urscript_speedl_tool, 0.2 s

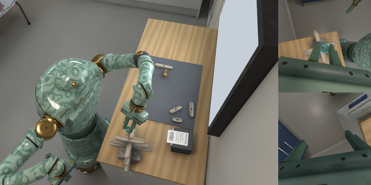R -360 1118 242, 0 100 0, 57 0 82, 110. L -60 926 412, -33 86 -39, -77 0 64, 24. Base. Camera 1239, -1 84 55, 100 1 0

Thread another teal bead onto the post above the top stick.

speedl(in_tool([0.000, 0.000, 0.000, 0.00, 0.00, 0.00]), a=5) # right
rq_move(0) # right
speedl(in_tool([-0.019, 0.003, 0.021, 0.00, 0.00, 0.00]), a=5) # left
rq_move(255) # left
set_base([0.000, 0.000, 0.00])
